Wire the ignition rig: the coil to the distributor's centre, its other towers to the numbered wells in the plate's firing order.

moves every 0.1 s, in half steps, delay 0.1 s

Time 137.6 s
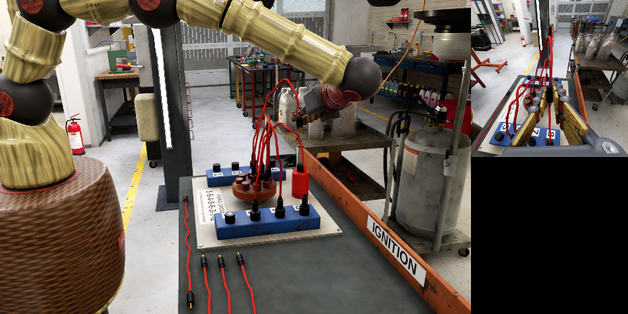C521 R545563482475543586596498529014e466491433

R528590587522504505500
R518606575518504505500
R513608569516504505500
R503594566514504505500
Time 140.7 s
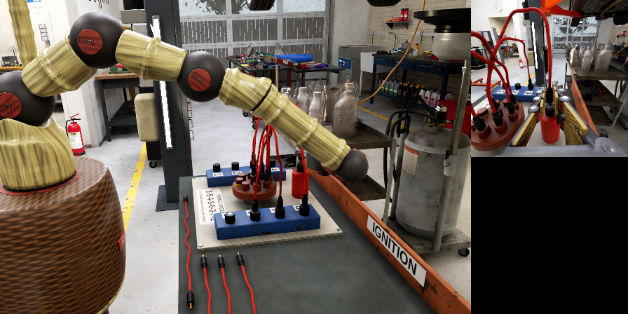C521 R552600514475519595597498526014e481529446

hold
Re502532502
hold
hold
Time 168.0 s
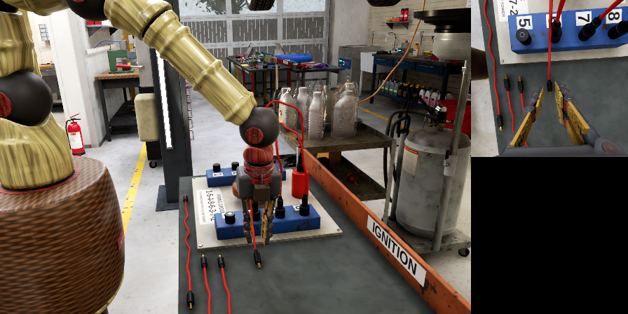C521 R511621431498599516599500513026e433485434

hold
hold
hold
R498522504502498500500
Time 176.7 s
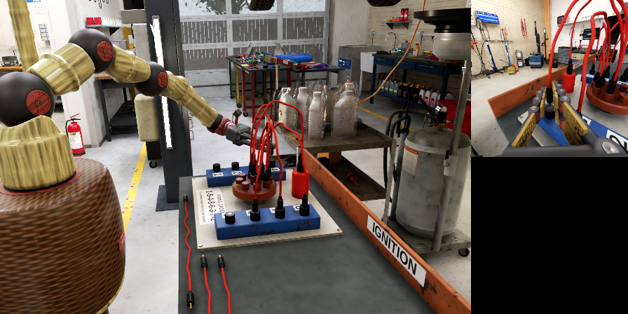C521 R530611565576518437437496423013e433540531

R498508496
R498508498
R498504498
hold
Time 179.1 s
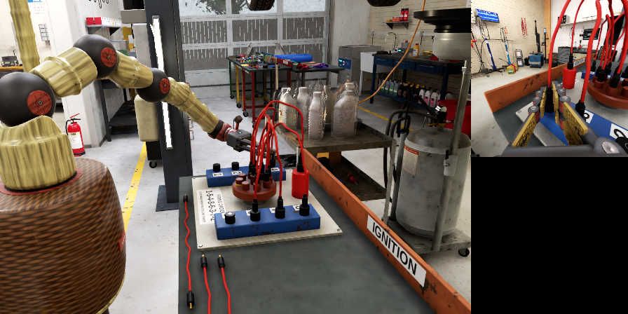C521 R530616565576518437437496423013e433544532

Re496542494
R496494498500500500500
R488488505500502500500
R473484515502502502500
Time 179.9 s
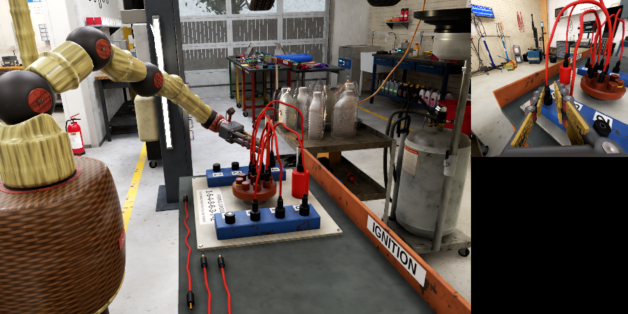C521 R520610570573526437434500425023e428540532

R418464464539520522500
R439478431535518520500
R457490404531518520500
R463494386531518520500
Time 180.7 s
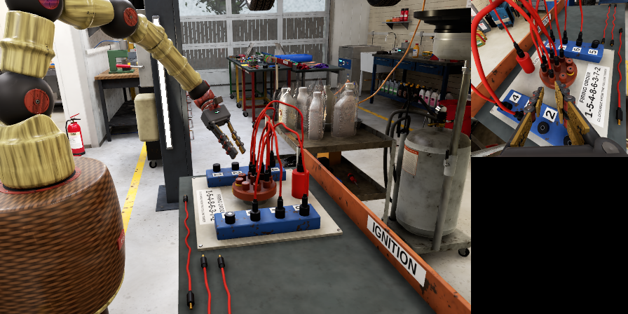C521 R499605534546572447417513445026e420490501

R483506357527516517500
R485506357525514515500
R487508359525514515500
R487508359525514515500
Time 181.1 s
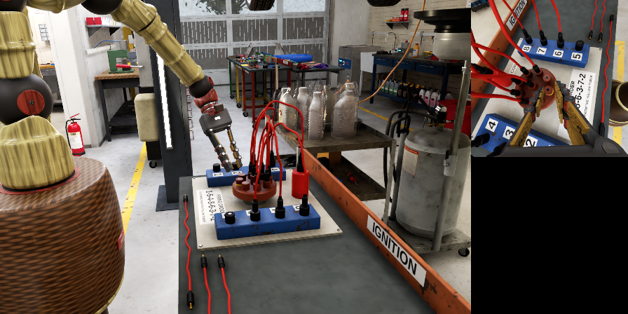C521 R496607509534584457412513454026e419480485

R489506359523514515500
R487506359523512515500
R487508361523512513500
R487508361523514513500
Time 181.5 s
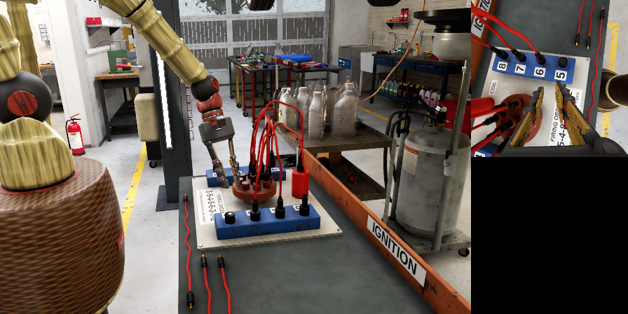C521 R494609481522593471407510464026e416470466

R487508361523514513500
R489508361523512513500
R487512361521512513500
R487514361521512513500
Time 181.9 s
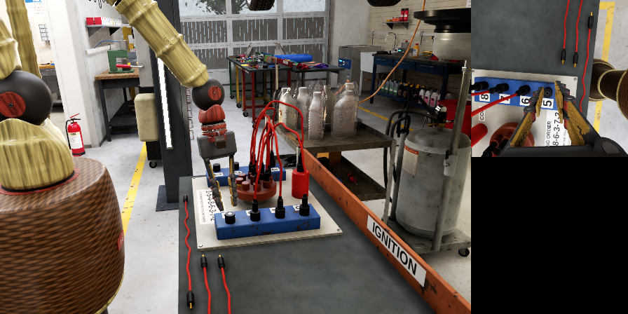C521 R492612450510599488403507475026e418463449

R487518367521510513500
R487532389519508511500
R486544417514506509500
R490546453510506506500
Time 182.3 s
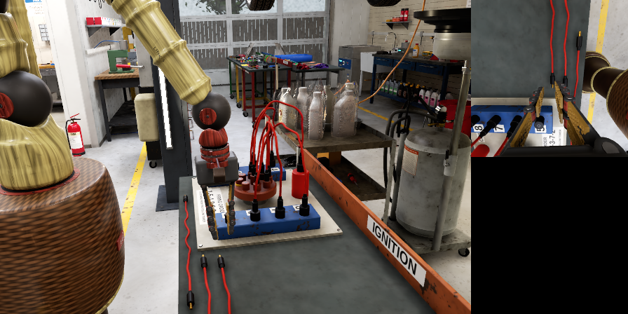C521 R490618428502600502402502483026e426466436

R495536484506504504500
R498520500
hold
hold
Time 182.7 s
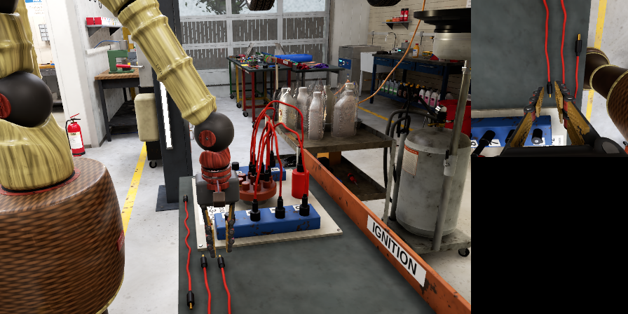C521 R489624425500600505401500485026e429469434

hold
hold
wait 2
R498498502
hold
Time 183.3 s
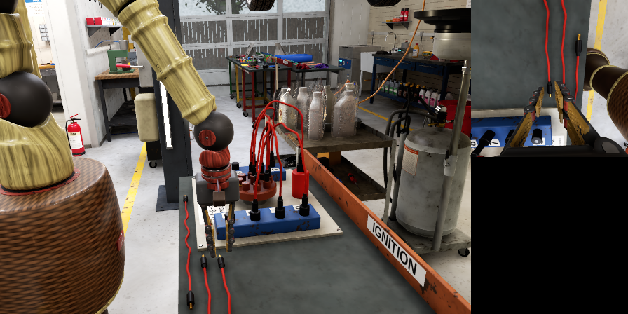C521 R489623425500600505401500484026e429469434

R498498502
hold
hold
R498500500
R498520502
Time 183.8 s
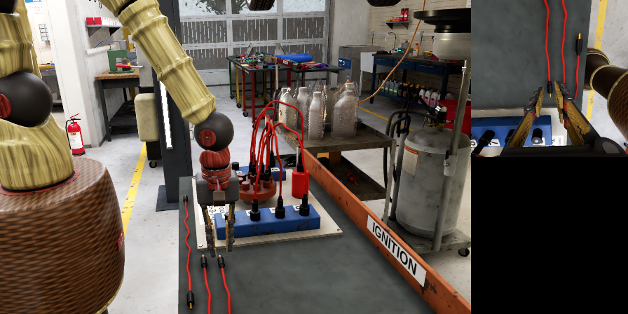C521 R489624426500600505401500484026e430469434

R496540504
R496550504
R498546502500500500500
R498536500
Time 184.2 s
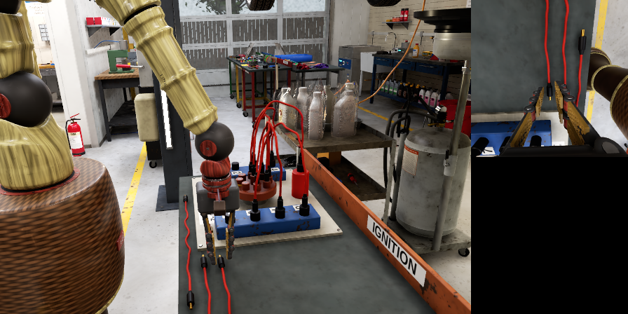C521 R489630426499600505401500484026e433473433

R496526500
R496512500
R498502500
R498498500500500500474
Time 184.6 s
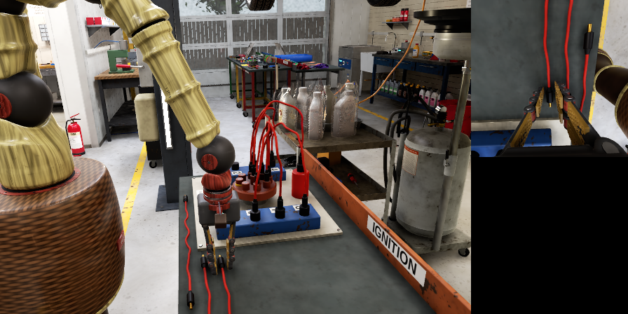C521 R489636427499600505401500484026e437477433

hold
hold
hold
R498498500
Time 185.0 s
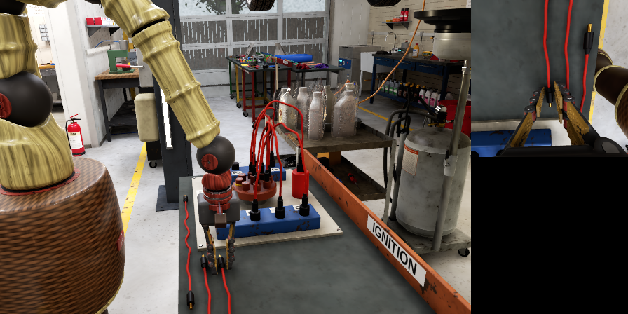C521 R489637427499600505401500484021e437477433

hold
hold
hold
hold
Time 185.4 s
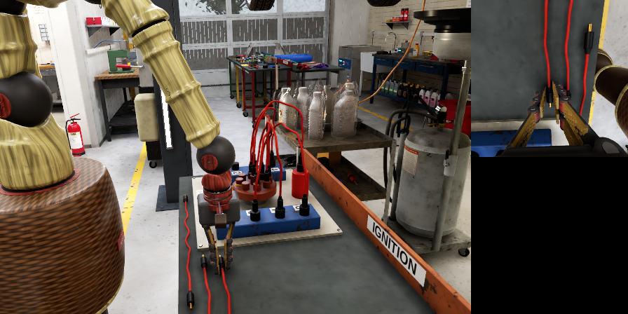C521 R489637427499600505401500484014e437477433

hold
hold
hold
R498482500
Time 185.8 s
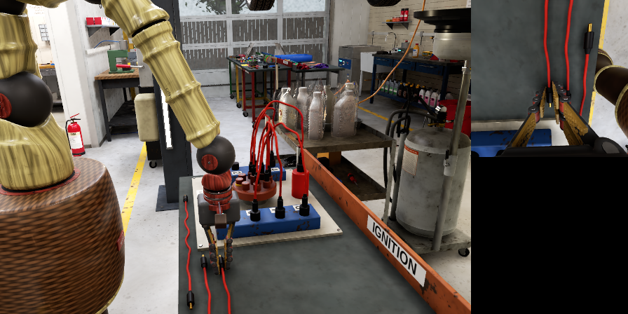C521 R489637427499600505401500484014e437477433

R498464500498498498500
R500438504494494494500
R499422516488490491500
R502418540477482487500
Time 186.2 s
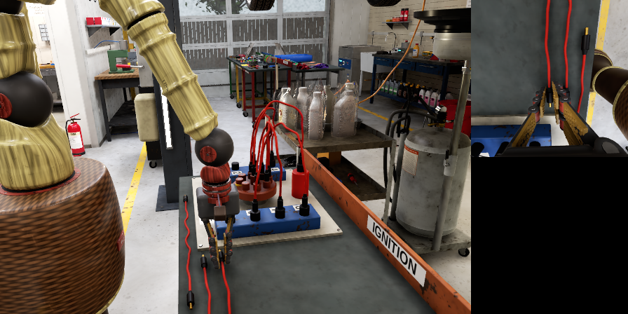C521 R489629427502600502402502482014e430470436

R503430564465474482500
R502448582459470478500
R502458586459468478500
R500464584459470476500
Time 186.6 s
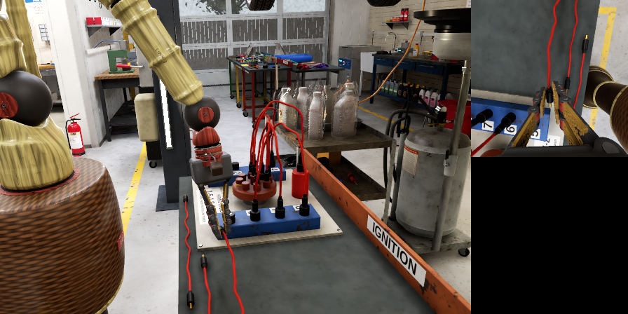C521 R490617438514598483406508466014e419465446

R500468580461470474500e450522544
R500470578461470474500e474516545
R500470578463470472500e492512550
R500472578463472472500e501514556
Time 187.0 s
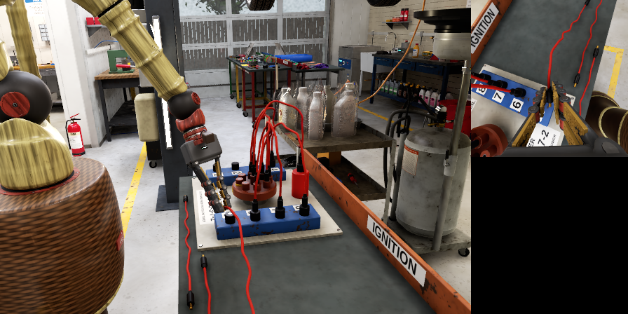C521 R490611455535586462417510445014e407468455

R498472578465472470500e507516562
R498472576468472468500e512522573
R498474576468472468500
R500476574470472468500
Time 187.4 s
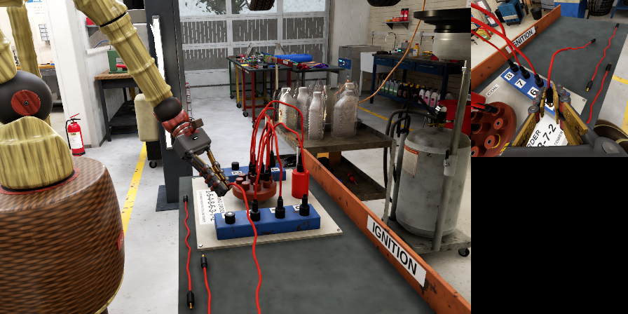C521 R490605473562562453434509425014e408473471

R502478574470470466500
R504478574472470467500
R506480574474470465500
R514486575476470465500
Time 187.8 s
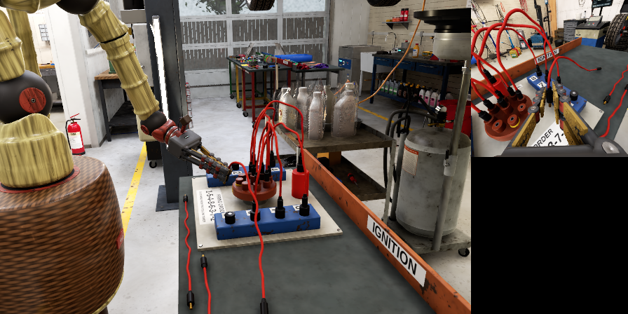C521 R491601490583536457452506412014e407483482

R523498571478472465500
R539514554481476469500
R552526533483480475500
R550528506489488485500
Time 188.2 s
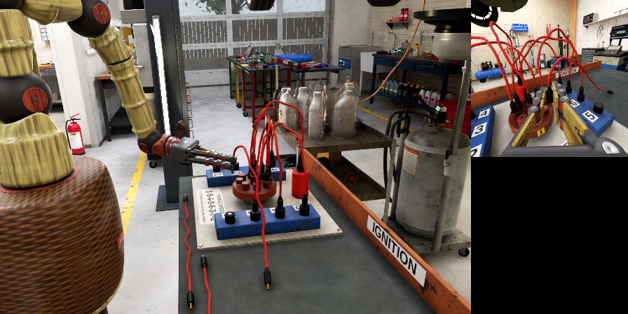C521 R495601503594513469468502405014e409495490

R536522492494494494500
R519510487
hold
hold
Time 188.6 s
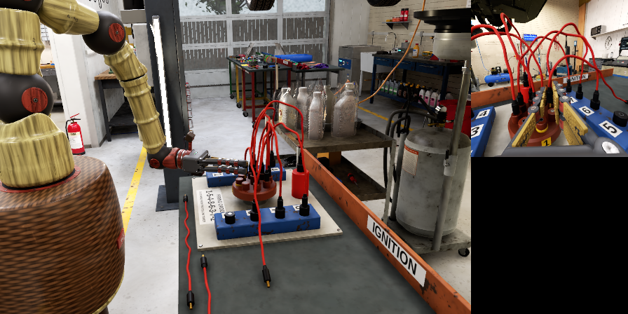C521 R503606504596505474474499403014e415504492

hold
hold
hold
hold
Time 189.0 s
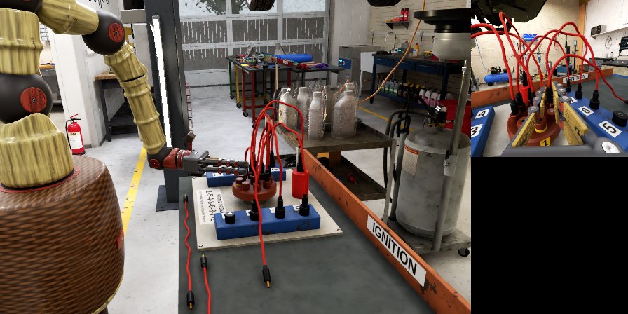C521 R503606504596505474474499403014e415504492

R498496494
hold
hold
hold
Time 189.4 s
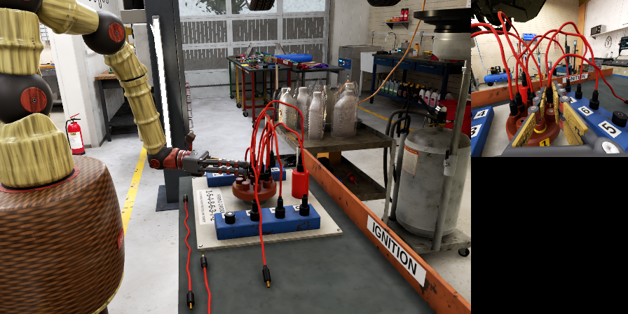C521 R503606503596505474474499404014e416504492

hold
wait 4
R496504496496500498500
R494510496e511516517
R496512496
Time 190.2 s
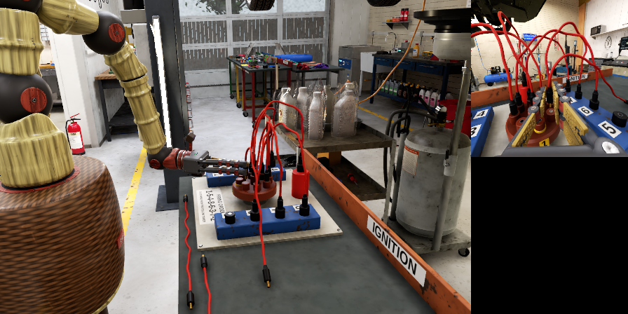C521 R503606503596504474474499404014e416505492

R498508498
R498510496
R496510496
hold
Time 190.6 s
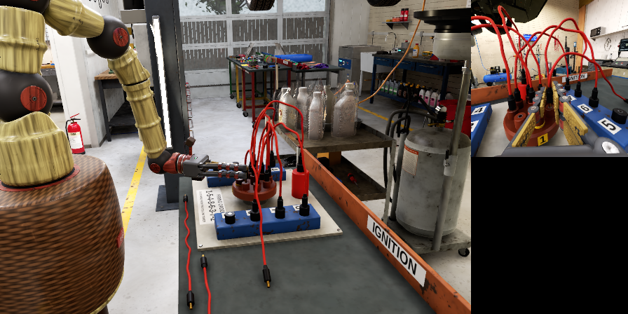C521 R503609503596503474474498404014e417508495

R498504498
hold
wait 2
R498506494500500504500
R498514492500500506500
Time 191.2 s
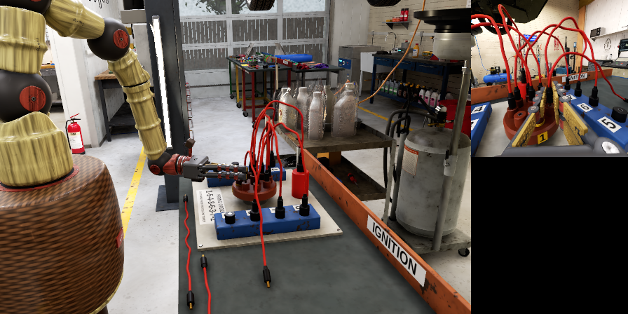C521 R503610503596503473473498404014e417508495

R496520490500500508500
R496524490
R497524488500500508500
R495528488500500510500
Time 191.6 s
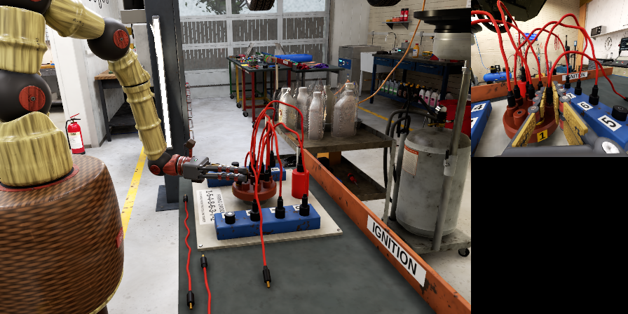C521 R503611503596504474474497404013e418508495

R497532488
R495534488
R495532488497500512500
R495526488500500510500
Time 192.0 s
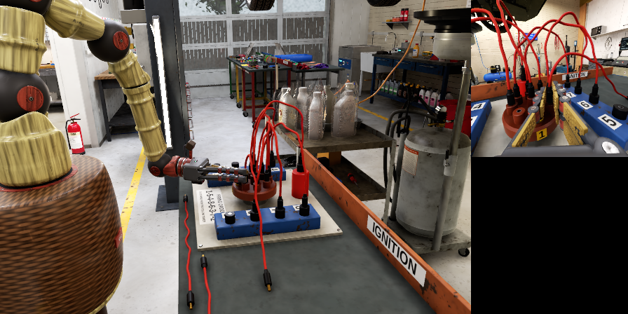C521 R503612503596504474474497403014e418510495

R496514492500500506500
R496504496500500500500
R498498498500500498500
R498494500500500498500
